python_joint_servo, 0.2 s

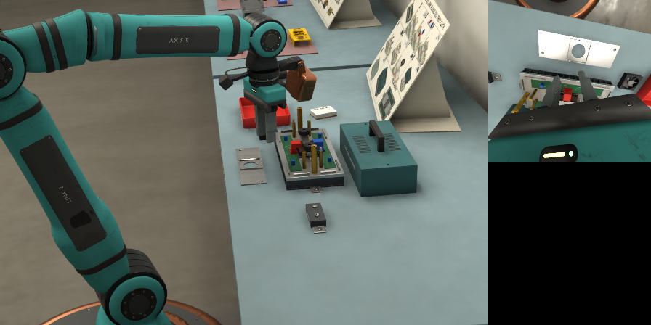R joints 1 -24 123 0 81 -3, 409 -6 84, 0 0 -100, -4 100 0, 34. Base. Camera -269 -1447 782, 36 83 -43, 91 -42 -5
arm.servo_j([0.018, -0.418, 2.150, 0.000, 1.413, -0.055])
arm.gripper.move(0.034)
base.move(0.000, 0.000, 0.000)

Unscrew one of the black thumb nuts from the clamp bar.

arm.servo_j([0.049, -0.398, 2.125, 0.001, 1.409, 0.507])
